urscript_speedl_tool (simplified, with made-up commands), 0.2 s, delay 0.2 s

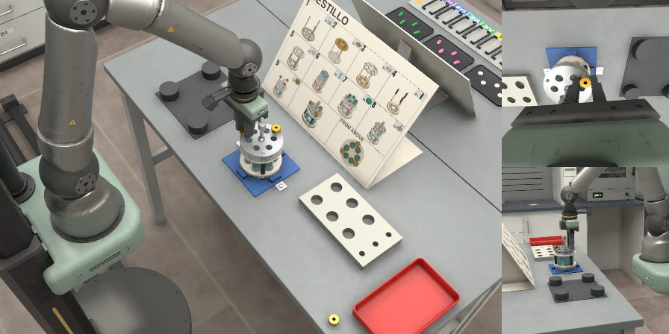R -17 1035 859, 0 100 0, -64 0 77, 21. Base. Camera 2004, 0 81 59, 100 0 0

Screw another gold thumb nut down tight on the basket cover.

speedl(in_tool([0.000, 0.000, 0.000, 0.00, 0.00, -1.68]), a=5)
rq_move(172)
set_base([0.000, 0.000, 0.00])
